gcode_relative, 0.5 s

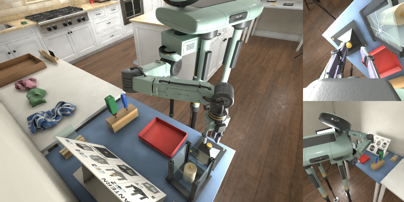R 322 457 906, 0 0 -100, 96 -29 0, 41. Base. Camera 714 711 1505, -32 -68 -66, -87 48 -7

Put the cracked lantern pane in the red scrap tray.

G91 G1 X48.5 Y18.3 Z51.9 A0.0 B0.2 C20.7 S26.0
